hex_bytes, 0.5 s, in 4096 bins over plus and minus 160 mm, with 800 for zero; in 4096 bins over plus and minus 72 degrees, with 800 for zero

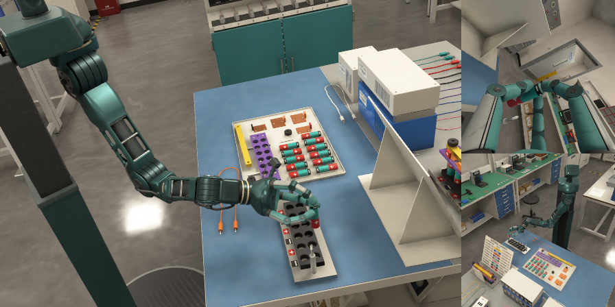R 66 691 739, 88 1 -47, -39 -55 -74, 17, tips 0 -19 152, 12 7 151, -15 9 151. Base. Camera 880, -10 57 82, 98 18 0

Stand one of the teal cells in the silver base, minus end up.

78F84B7F27C67E984EFBE80080080080180180C800800800800800800
